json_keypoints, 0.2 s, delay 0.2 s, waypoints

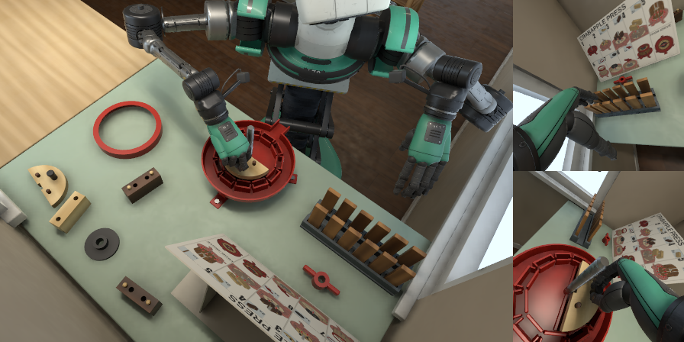R 509 -168 122, -1 4 -100, 68 74 2, 7, tips 16 35 124, 24 55 125, 6 58 125, -10 43 55, -22 42 51. L 531 202 240, 0 -1 -100, -100 10 -1, 96, tips 15 12 123, 21 -106 124, 4 -106 125, -13 -107 122, -28 -104 102. Base. Camera 975 -90 895, -50 -3 -87, -16 99 6
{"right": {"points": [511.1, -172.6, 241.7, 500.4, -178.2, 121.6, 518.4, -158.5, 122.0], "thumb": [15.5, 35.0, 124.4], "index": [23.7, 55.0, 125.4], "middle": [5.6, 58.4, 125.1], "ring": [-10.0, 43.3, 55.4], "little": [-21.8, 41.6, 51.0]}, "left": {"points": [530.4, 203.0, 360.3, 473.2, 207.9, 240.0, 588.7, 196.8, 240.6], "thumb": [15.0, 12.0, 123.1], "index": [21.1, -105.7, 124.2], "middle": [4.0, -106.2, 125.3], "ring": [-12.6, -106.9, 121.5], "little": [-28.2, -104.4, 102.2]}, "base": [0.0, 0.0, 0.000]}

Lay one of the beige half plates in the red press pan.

{"right": {"points": [511.8, -172.1, 234.3, 503.7, -176.0, 114.3, 517.3, -161.4, 114.5], "thumb": [16.9, 48.6, 119.8], "index": [21.9, 48.0, 122.7], "middle": [6.1, 51.8, 122.1], "ring": [-10.3, 42.8, 55.5], "little": [-21.4, 41.6, 51.0]}, "left": {"points": [530.8, 202.2, 360.4, 473.4, 208.6, 240.2, 588.8, 196.6, 240.5]}, "base": [0.1, -0.1, 0.001]}
